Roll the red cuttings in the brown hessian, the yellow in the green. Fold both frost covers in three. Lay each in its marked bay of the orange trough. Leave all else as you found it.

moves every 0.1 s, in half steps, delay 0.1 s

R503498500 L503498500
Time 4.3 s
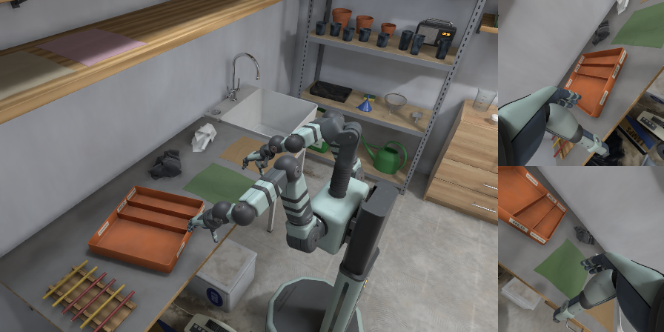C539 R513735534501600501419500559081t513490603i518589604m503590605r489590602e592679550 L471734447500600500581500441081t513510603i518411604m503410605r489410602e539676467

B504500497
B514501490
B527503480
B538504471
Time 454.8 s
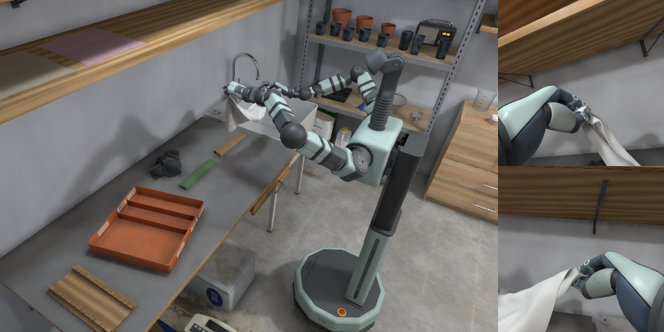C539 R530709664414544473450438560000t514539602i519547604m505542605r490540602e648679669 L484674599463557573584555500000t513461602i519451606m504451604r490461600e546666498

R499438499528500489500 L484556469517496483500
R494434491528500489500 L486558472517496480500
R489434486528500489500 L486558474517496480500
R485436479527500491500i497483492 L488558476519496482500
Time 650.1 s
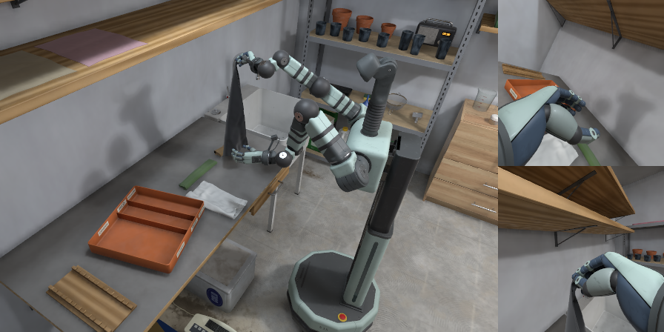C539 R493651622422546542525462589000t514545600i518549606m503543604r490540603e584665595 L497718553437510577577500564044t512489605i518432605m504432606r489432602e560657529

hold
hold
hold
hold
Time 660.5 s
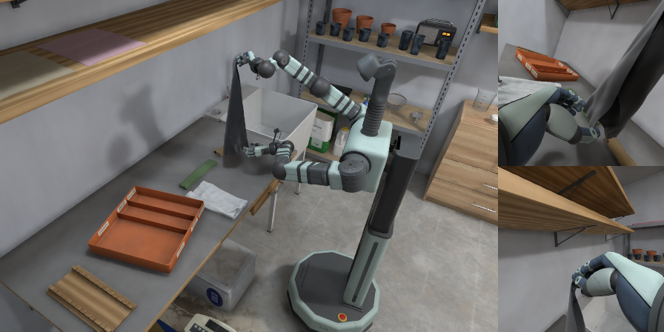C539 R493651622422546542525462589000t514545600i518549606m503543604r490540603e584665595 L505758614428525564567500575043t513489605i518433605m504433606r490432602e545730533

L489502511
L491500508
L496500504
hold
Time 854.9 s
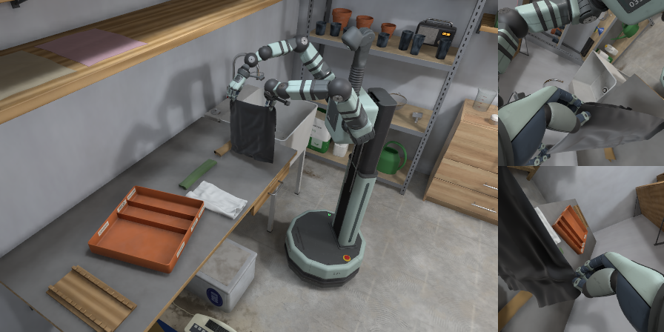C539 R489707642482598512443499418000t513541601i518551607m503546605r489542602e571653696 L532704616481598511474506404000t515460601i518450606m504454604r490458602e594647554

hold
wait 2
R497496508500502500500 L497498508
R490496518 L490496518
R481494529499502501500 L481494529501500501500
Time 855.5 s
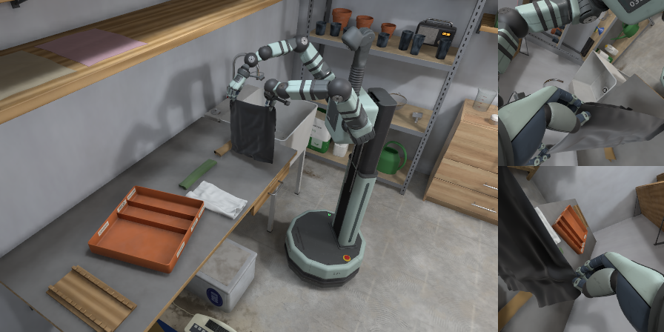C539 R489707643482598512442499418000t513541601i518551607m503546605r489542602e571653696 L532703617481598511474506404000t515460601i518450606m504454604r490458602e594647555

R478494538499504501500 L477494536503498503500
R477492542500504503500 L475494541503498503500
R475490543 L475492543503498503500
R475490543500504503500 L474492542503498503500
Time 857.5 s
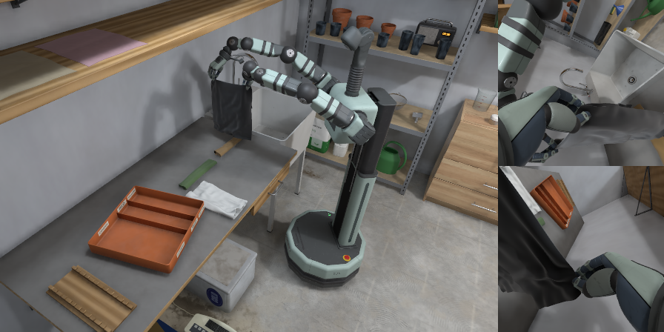C539 R461700684477596514434495425000t513541601i518551607m503546605r489542602e559668695 L503697657472594518478512403000t515460601i518450606m504454604r490458602e570669588

hold
hold
hold
R506500497 L504500496
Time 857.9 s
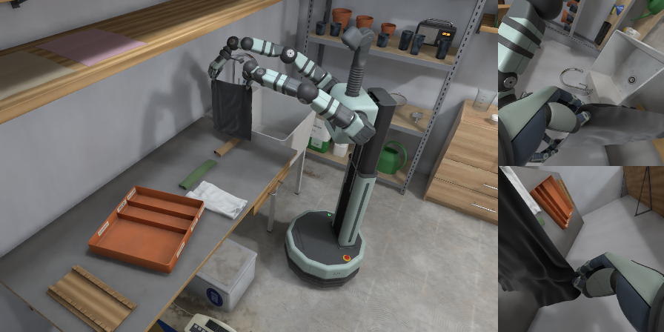C539 R461700683477596514434495425000t513541601i518551607m503546605r489542602e559668695 L503696657471594518478512403000t515460601i518450606m504454604r490458602e570669588

R509500494 L507500493
L507498493
hold
hold
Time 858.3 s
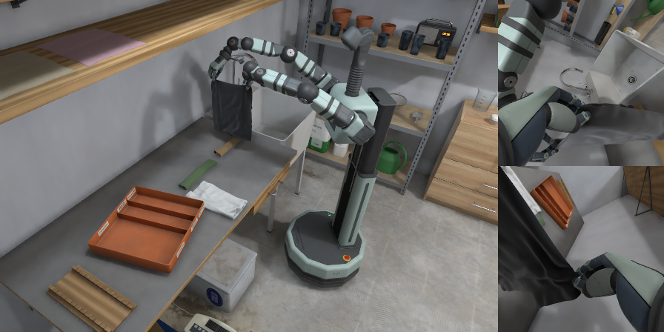C539 R461700683477596514434495425000t513541601i518551607m503546605r489542602e559667696 L504696656471594518478512403000t515460601i518450606m504454604r490458602e571668588

hold
R503500497
hold
hold
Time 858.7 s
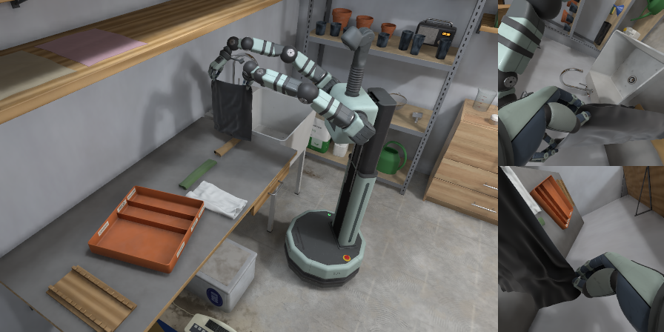C539 R461700683477596514434495425000t513541601i518551607m503546605r489542602e559667696 L504696656471594518478512403000t515460601i518450606m504454604r490458602e571669588

hold
hold
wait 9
B501502500
B507508503
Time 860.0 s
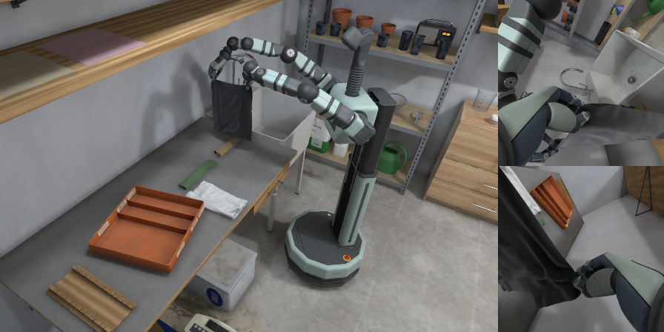C539 R461700683477596514434495425000t513541601i518551607m503546605r489542602e559667696 L504696656471594518478512403000t515460601i518450606m504454604r490458602e571669588

B515517506
R500500489500500500500 B523526510
B529534513
B535541516
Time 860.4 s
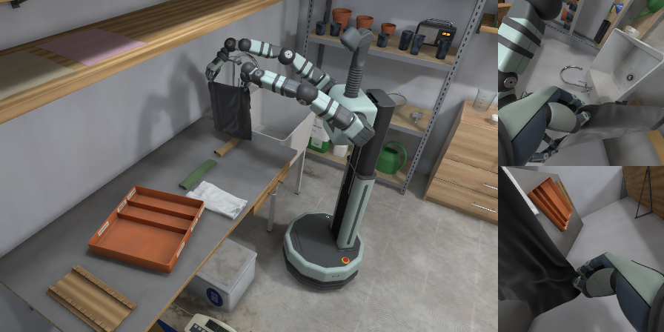C539 R456700674477596513435494424000t513541601i518551607m503546605r489542602e553668686 L499696648471594517480512403000t515460601i518450606m504454604r490458602e566669579

B539545517
B541548518
B541549519
B541549519
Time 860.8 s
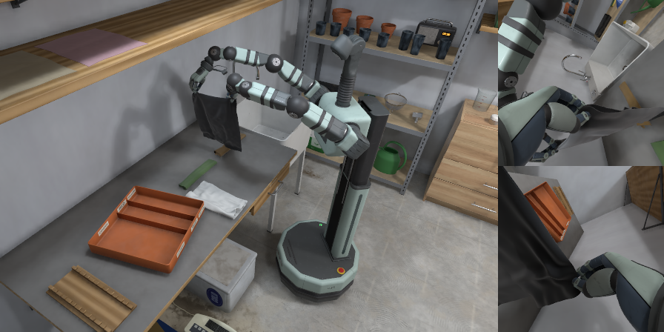C539 R439700641477596512439495421000t513541602i518551607m503546605r489542602e537668661 L484696618470594516485512402000t515460601i518450606m504454604r490458602e555669554

B538545517
B535541515
B529534513
B523527511
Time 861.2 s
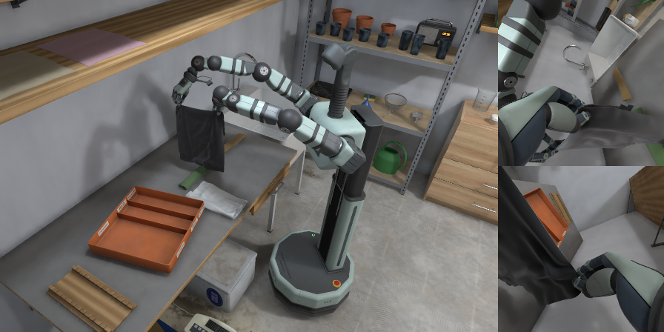C539 R424700605476596511443495418000t513541602i518551607m503546605r489542602e519667629 L469696584469594515490512401000t515460601i518450606m504454604r490458602e544668523

B515518507
B508509503
B505504502
B509507504
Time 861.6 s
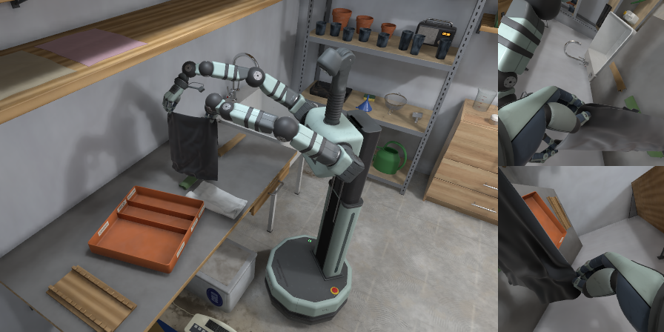C539 R419700594476596511445495417000t513541602i518551607m503546605r489542602e515667622 L465696573469594514492513401000t515460601i518450606m504454604r490458602e542668516

B517514507
B526522510
B533529513
B539535515
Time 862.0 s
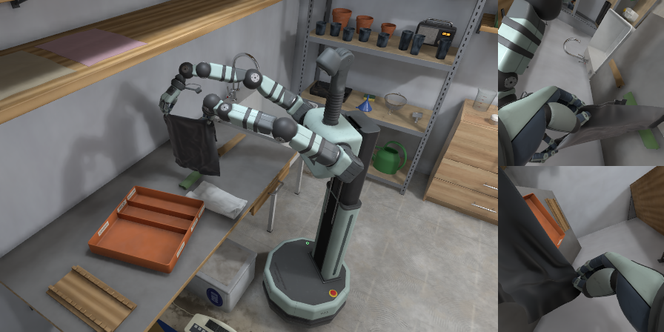C539 R415700586475596509447494416000t513541602i518551607m503546605r489541602e509668612 L461696567468594513494511401000t515460601i518450606m504454604r490458602e537669508

B543538517
B545539518
B546540518
B545540518
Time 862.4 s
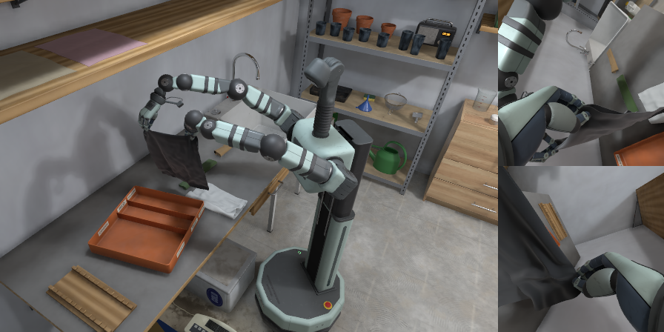C539 R400700553475596509451495413000t513541602i518551607m503546605r489542602e494668587 L447696536468594512499512401000t515460601i518450606m504454604r490458602e528669484

B543537517
B539534516
B534529514
B527524511
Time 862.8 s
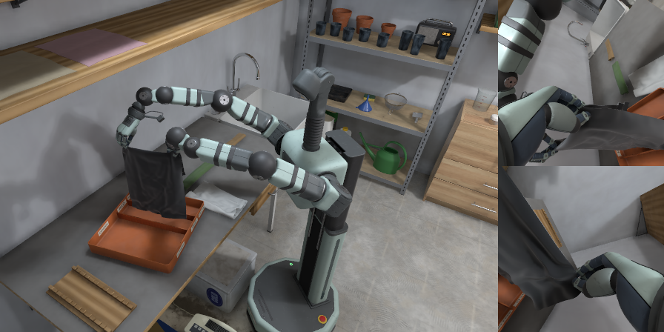C539 R386700518475596507456495410000t513541602i518551607m503546605r489542602e477667556 L434697504468594510505512401000t515460601i518450606m504454604r490458602e517668454

B519517508
B511510504
hold
hold
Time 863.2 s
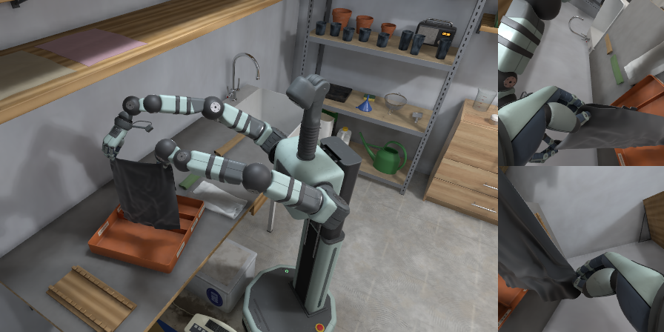C539 R382700506474596507458495410000t513541602i518551607m503546605r489542602e473667548 L431696492467594510507513401000t515460601i518450606m504454604r490458602e515668447

hold
hold
hold
hold
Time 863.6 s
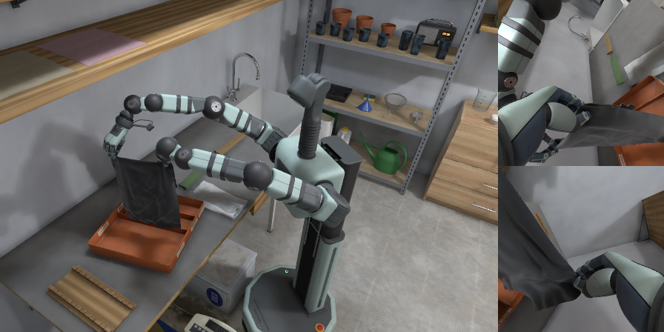C539 R383700508474596506458494410000t513541602i518551607m503546605r489542602e473667548 L431696495467594509507512401000t515460601i518450606m504454604r490458602e515668447

hold
hold
hold
hold
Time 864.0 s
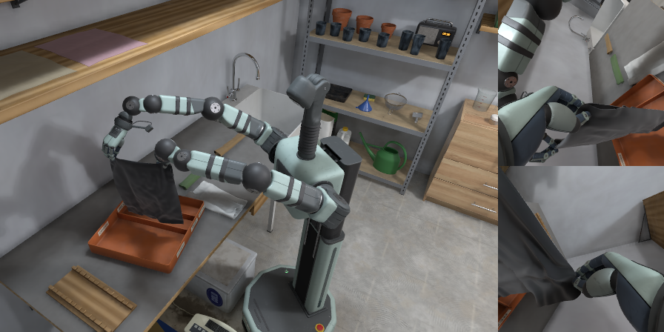C539 R382700507474596506458495410000t513541602i518551607m503546605r489542602e473667547 L431696493467594509507512401000t515460601i518450606m504454604r490458602e515669447

hold
hold
hold
hold
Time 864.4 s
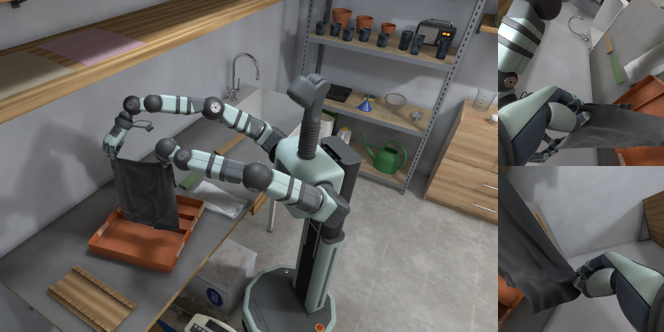C539 R382700507474596506458495410000t513541602i518551607m503546605r489541602e473667547 L431696494467594509507512401000t515460601i518450606m504454604r490458602e515669447

hold
hold
hold
hold
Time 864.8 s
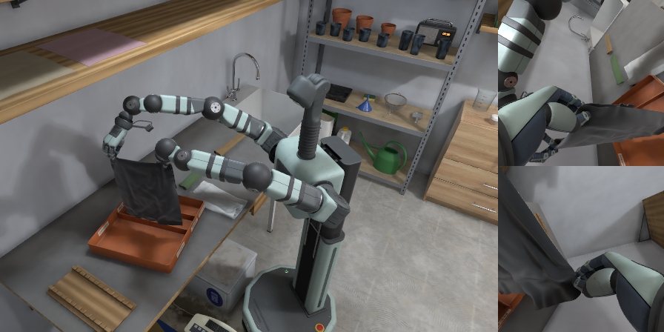C539 R383700507474596506458495410000t513541602i518551607m503546605r489542602e473667547 L431696494467594509507512401000t515460601i518450606m504454604r490458602e515669447

hold
hold
hold
hold
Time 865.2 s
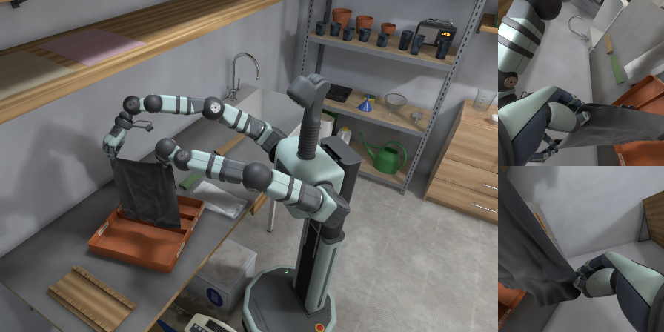C539 R382700507474596506458495410000t513541602i518551607m503546605r489542602e473667547 L431696494467594509507512401000t515460601i518450606m504454604r490458602e515669447

hold
hold
hold
hold
